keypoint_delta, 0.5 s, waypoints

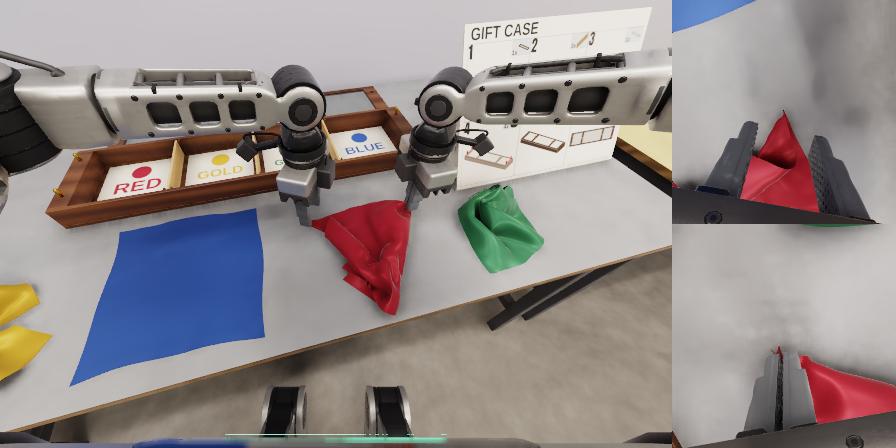R 149 385 354, 0 100 0, 26 0 -97, 2. L -48 371 324, 0 100 0, 26 0 97, 42. Base. Head 0 52. Camera 415, 0 79 61, 100 0 0

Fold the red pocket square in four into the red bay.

R500500500501500496499500504 L510522498488499497510499502 E501500
